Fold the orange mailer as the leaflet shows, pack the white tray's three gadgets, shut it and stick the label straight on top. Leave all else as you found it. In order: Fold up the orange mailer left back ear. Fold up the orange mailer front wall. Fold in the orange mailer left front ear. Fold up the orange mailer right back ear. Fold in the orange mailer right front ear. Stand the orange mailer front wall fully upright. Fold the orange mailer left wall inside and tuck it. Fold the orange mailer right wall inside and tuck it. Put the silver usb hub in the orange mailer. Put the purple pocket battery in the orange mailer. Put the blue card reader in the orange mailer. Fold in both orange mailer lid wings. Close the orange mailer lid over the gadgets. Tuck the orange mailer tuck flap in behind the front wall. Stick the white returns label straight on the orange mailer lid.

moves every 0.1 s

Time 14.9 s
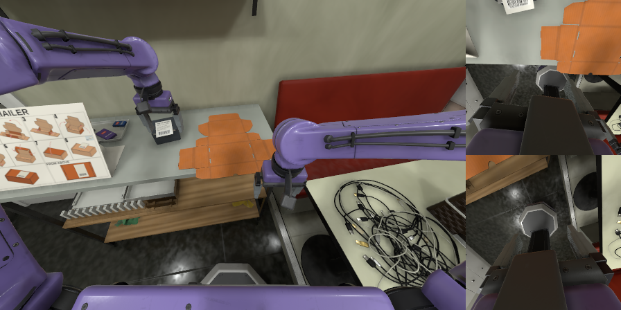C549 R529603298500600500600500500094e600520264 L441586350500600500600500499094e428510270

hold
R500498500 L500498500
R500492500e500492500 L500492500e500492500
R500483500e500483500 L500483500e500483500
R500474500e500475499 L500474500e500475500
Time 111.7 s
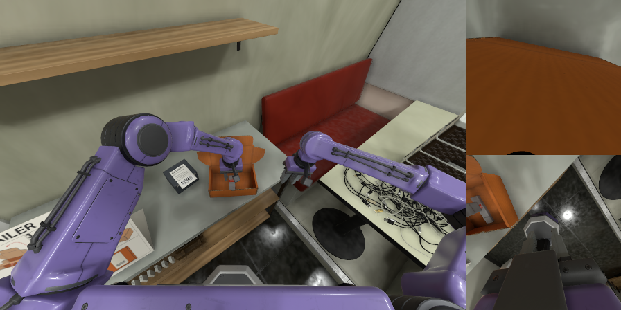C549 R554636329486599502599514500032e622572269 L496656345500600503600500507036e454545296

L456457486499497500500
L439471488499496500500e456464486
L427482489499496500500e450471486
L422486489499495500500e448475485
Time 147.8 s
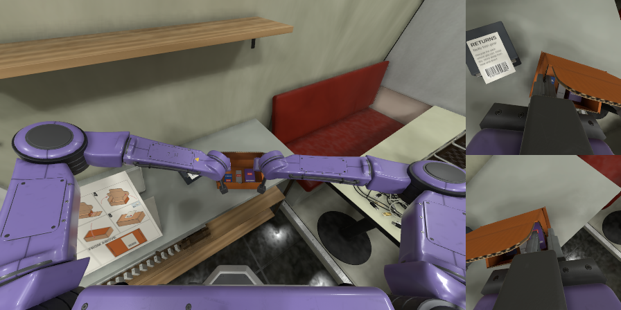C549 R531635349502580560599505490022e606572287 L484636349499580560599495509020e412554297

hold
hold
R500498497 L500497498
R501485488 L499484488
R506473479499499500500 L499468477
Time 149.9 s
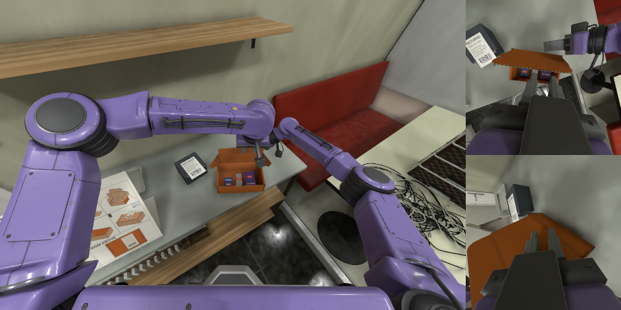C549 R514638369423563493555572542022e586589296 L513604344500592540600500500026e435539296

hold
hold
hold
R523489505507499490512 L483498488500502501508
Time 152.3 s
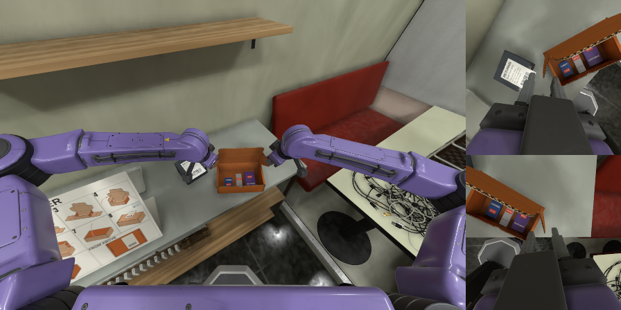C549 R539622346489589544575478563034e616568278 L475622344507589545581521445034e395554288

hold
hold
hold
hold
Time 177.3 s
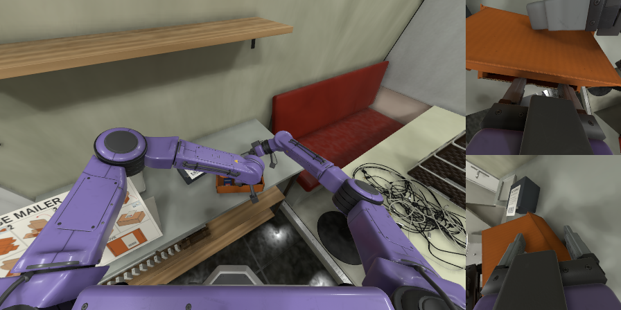C549 R507647368416554499535557574080e585600293 L512648337500593537600499503066e437563304

hold
R500504499501499498508 L500498500494499501500
R500498501499500500500 L500498498487499500500
R499492495494503501500 L501498497481499500500e498511501
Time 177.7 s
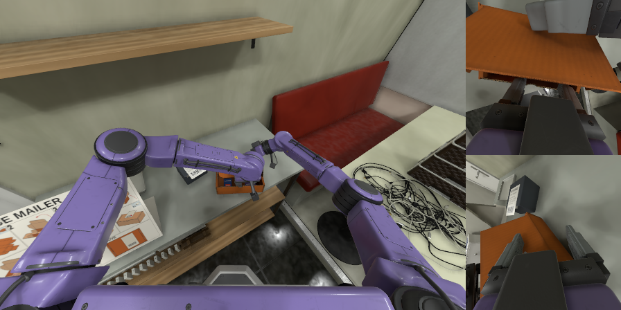C549 R507647368415553498535558573088e585600293 L512648336499596529600500504066e437563304

R499489488488506502500 L500498497480500499500
R500492482486507502500 L500498498482500499500
R501496483487507502500 L500497499486500500500
R501500488492504502500 L500493500490500500500
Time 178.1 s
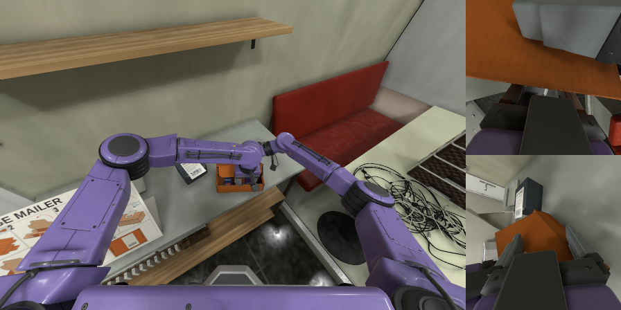C549 R507644363414551498539570560088e590599291 L512648335499600510600500505066e437567304

R500504493 L500489501494500500500
R499506496 L500485501
R499506497 L500485501
L499488501
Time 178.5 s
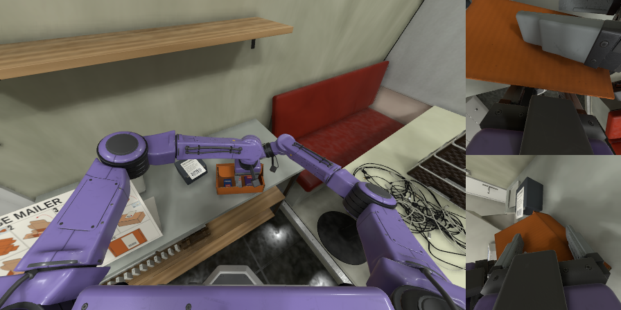C549 R507645362413549498539572558088e592600290 L513644335500600506600500505066e437566304

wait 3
L500498501
hold
R499503497 L500497501500500500500
R499503496501497499500 L500496502500499500500
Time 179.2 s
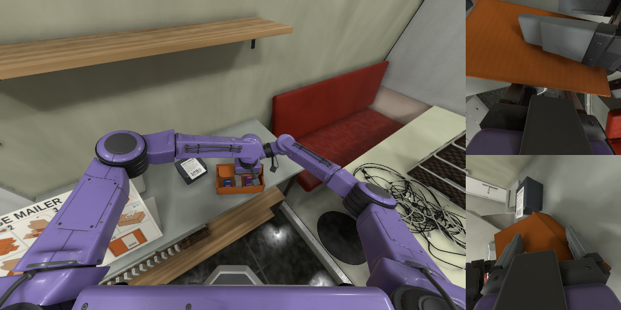C549 R507645362413549498539572558088e592600290 L512643335500600506600500505066e437565304

R499504495502496498500 L500495501
R499505496504496498500 L500494499502499500500
R500507495506496498500 L500496496503500501500
R501508495507495497500 L500500494505500501500
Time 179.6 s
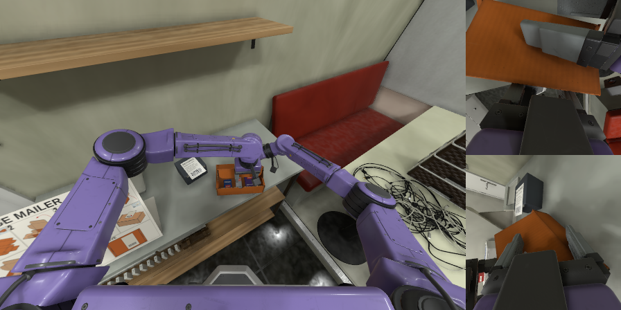C549 R507646361414551496538569561088e592600290 L513642335500600507600500506066e437564304

R502507496508495497500e501505498 L500506493506500501500e498500500
R502507497508494497500 L501510493507500500500
R502508497509494497500 L500513493508500500500
R501507497509494497500 L500513493509500501500
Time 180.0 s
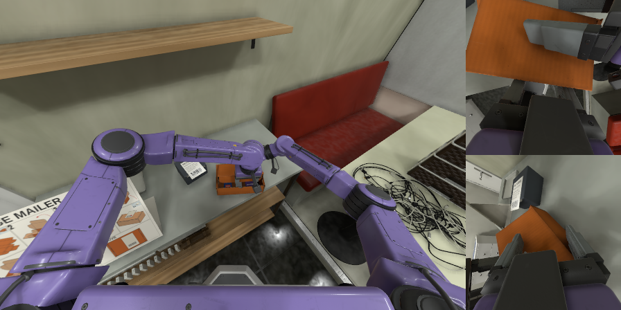C549 R507648360416553496536562570088e592601289 L513644332499599514600500507066e436564304

R501507497508495498500 L500511493509501501500
R502507497507496498500 L501507493508501501500
R502506498505497498500 L501504495
L500502498503500500500
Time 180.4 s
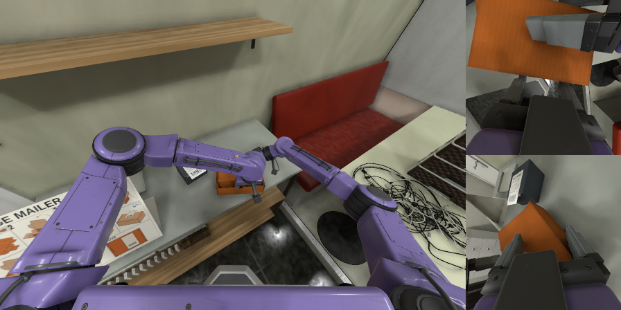C549 R507650359417555496534555576088e592601289 L513647329498597523600500506066e437562304

hold
hold
hold
hold
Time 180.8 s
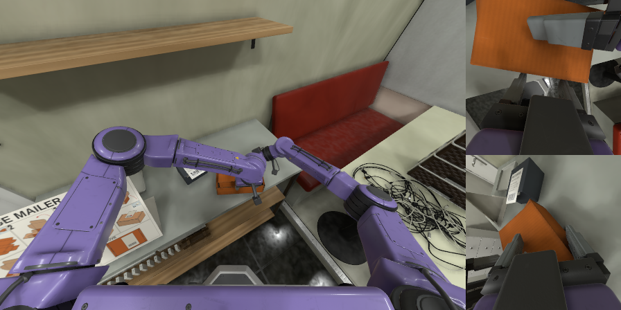C549 R508650359417556496533555577088e592601289 L513648329499597524600500506066e437562304

L498493494500500500466
R499502500501499499500 L494486487
R499503498504496497500 L488480485500501501500e486485497
R499504497508494494500 L481479489501502502500e480484496
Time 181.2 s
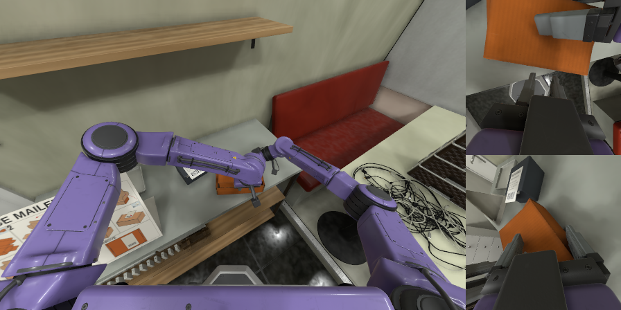C549 R507650358418557496532552579088e592601289 L510643325498597525600500506032e435559303

R499505496511492492500 L476480493501503503500e480487496
R499506496512491491500 L475481496500503504500
R499506497512491491500 L476485500500505506500
R499507497511492492500 L478489503500507509500
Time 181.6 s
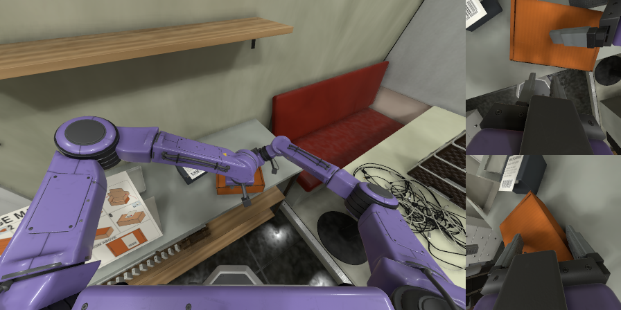C549 R507652357425566496528538588088e593599290 L502637324495597526600505501032e428554301

R500506498508493494500 L479493506501510512500
R500505499506495495500 L481495508502512514500
R500504499 L481496510502513515500e504495499
R500505500 L482496511502513515500e504498500
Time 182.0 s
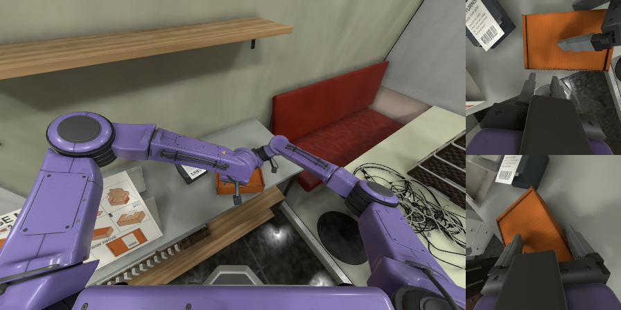C549 R507653357428569496525531592089e592598291 L495635327483594529597521487032e428551301

R500505505 L482496511502512515500
R500505511 L482497511502512515500
R499504515 L482497511502512515500
R500502517 L482497511502513515500
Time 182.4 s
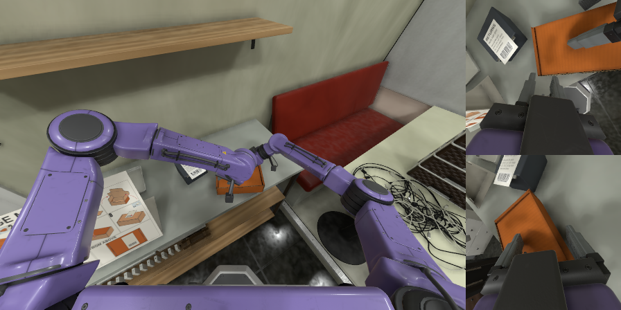C549 R507653360428569495525532592089e590598292 L489634331472590535589538474032e429550301

R504491514500504496500e497493505 L480499510502513514500
R509478511498508491500e507483503 L478501508502513515500
R516469509495517484500 L477503507502513515500
R522469507492525477500 L477503506503512515500e498501500
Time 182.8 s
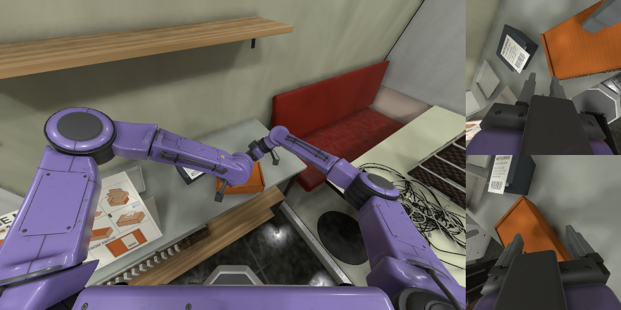C549 R510646363437577501539531586088e590593293 L482634333463583542576553462032e429548299

R526475506489531473500 L477504505502512514500
R528479506488533471500 L476505505502512514500
R530482507487534470500 L475507506502513514500
R530483507487533470500e477461513 L474508506502513515500
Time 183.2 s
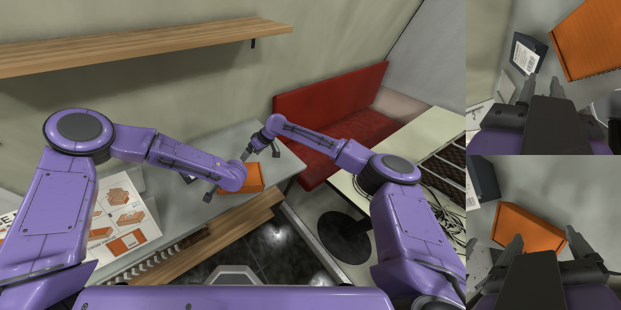C549 R520639365468594507577522559088e591577296 L474636335457575550560565454032e428549300

R531483506488533470500e469466513 L474508505502513515500e499500500
R529484504488531471500e464472512 L476508504502512514500e494504501
R521488503492522479500 L483505502502508510500e495505501
R511493501495512489500 L491503501501504505500e496505501
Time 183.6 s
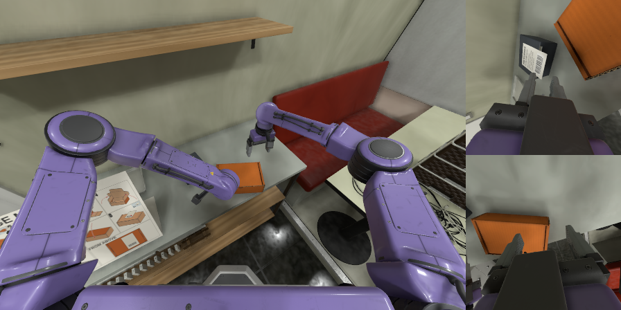C549 R528634367497600501595503531088e581567300 L467638337453568557544574449032e426550300

R503497500498504496500 Le499501500
L500500500
hold
R500500500
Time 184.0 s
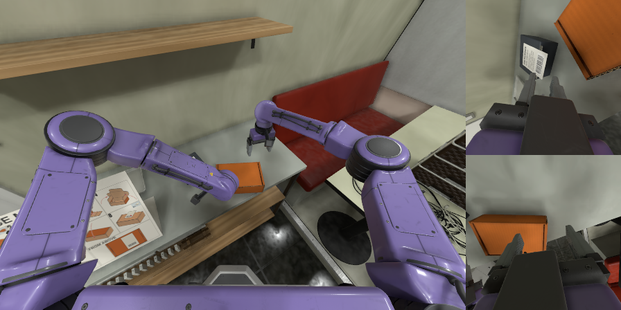C549 R529634367500600500596500527088e579566301 L466638337453567558543575449032e426550300

R499500500500500500460 L498505501503500503500
R499501500500500500460 L496514504510500508500
R500501500500500500460 L494521508512501510500
R501501500500500500460 L493523511509501507500
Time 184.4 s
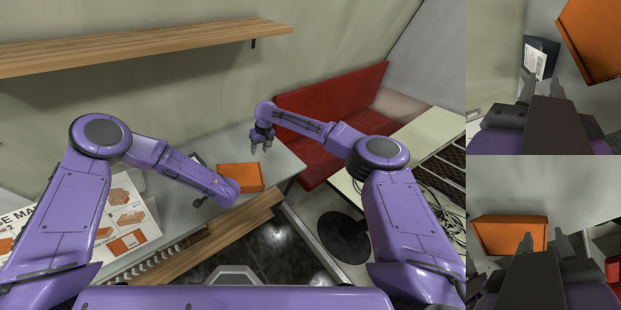C549 R529634367500600500596500527046e579566301 L465642338448559563537581455032e433552301

R501500500500500500460 L490519514e503517504
R500499500500500500485 L486514516501500501500e492512502
L484507517e487508501
L485503516e487504500
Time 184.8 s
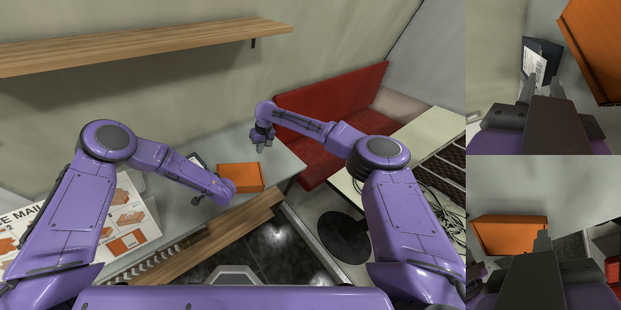C549 R529633367500600500596500527000e580566301 L460648344447554565534584458032e433557302

R500500500 L489501513e490503500
L493500509e491500499
L496499506
hold
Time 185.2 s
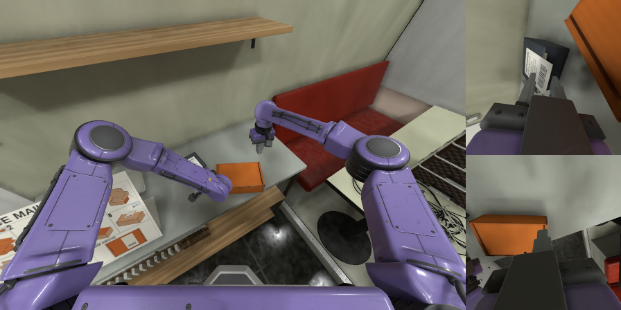C549 R529633367500600500596500527000e579566301 L457648347447555565535584458032e429557302

hold
L500500500
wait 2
L500500500500500500468
hold
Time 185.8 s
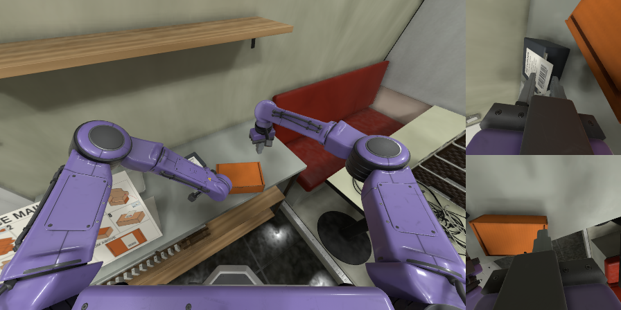C549 R529633367500600500596500527000e579566301 L457648347447555565535584458020e429557302

hold
hold
R499502502 L498504502
L498502502
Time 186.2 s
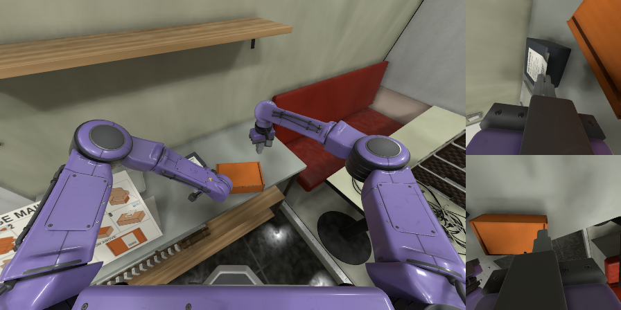C549 R529633367500600500596500527000e579566301 L458646347447553566534585459002e430557303

L498497503
L498493503
L499491502
L499487502
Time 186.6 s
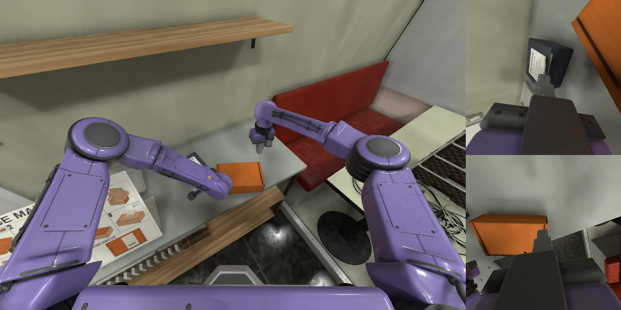C549 R529633367500600500596500527000e579566301 L457644347447554565534584458000e429555302

L498482503e492491497
L497481504
L496480505
L496478505
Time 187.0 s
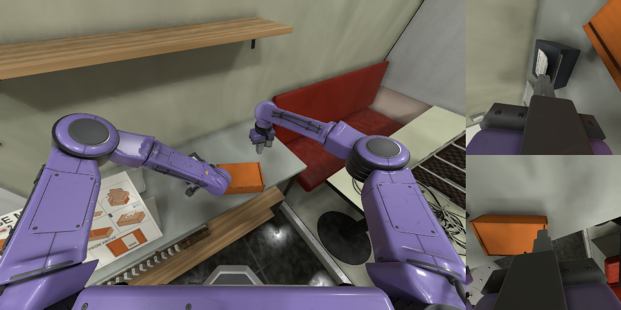C549 R529634367500600500596500527000e579566301 L457638348447555565535584458000e426551300

L497476503
L499473501e492485493
L516476500503504501500e503488496
L543483501507513503500e523496502
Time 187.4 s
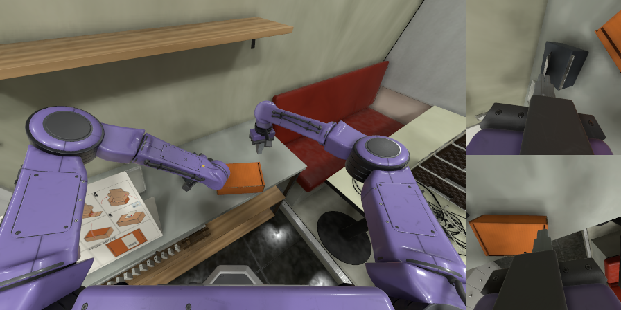C549 R529634367500600500596500527000e579566301 L457630349448554566534584458000e423546298

L568490501511521505500e542505507
L582496498513526506500e552508507
L586501493513527505500e554513505
L584506486513527505500e556516502
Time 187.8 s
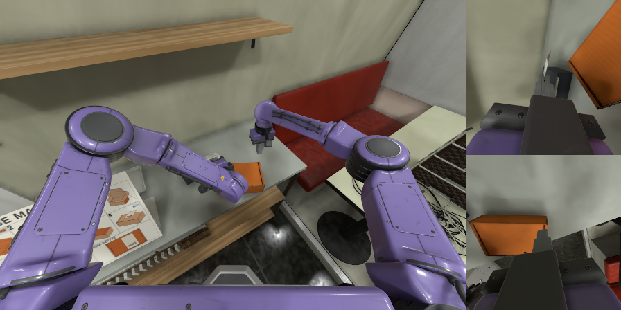C549 R529634367500600500596500527000e579566301 L481627349465541584518591463000e439548300

L581510479512526504500e553521500
L578514472512525504500e553526497
L563514473509520503500e540527497
L539510481506512502500e524520498
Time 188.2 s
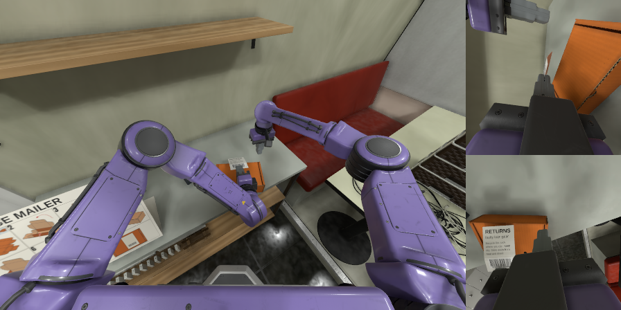C549 R529634367500600500596500527000e579566301 L505631342486529595505596471000e457556300

Le508511500
L503501498501502500500
hold
hold
